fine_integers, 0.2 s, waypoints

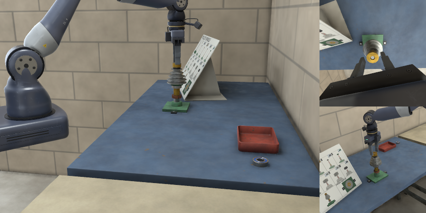R 622 -77 197, 1 0 -100, -49 -87 0, 48. Base. Camera -176 -1168 382, 53 81 -27, 84 -55 -1
62153,-7675,19736,30384,-7883,141,4751,0,0,0

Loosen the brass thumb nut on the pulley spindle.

62158,-7687,18559,30397,-7864,154,4751,-12,-16,0
